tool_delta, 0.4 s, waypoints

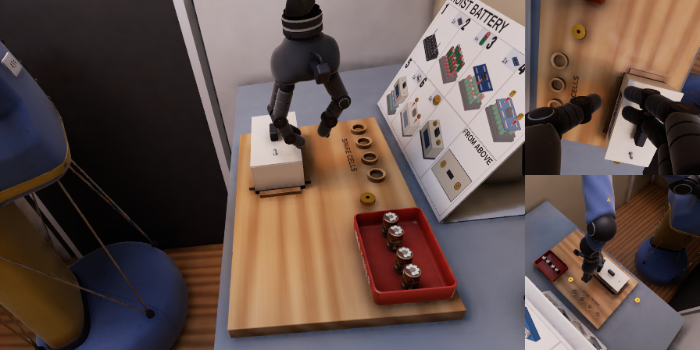R 33 372 556, 0 100 1, -98 0 -19, 28, tips 0 -26 177, 15 24 178, -15 24 178. Base. Camera 515, -9 64 76, 99 15 0

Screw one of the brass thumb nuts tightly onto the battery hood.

R598424559500501471501t500500500i500500500m500500500 B500500500
